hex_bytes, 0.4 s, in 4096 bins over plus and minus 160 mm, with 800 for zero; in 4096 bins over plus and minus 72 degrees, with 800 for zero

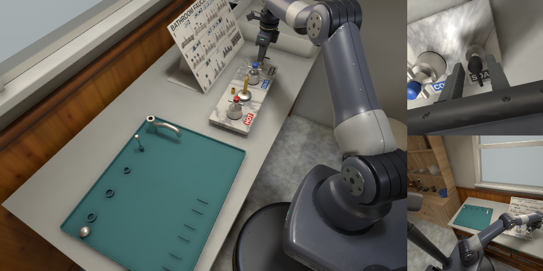R 231 646 884, -2 100 0, 44 1 90, 35. Base. Camera 749, -1 81 59, 100 2 0

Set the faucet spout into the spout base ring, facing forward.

8C066C5668018017F3991800800800
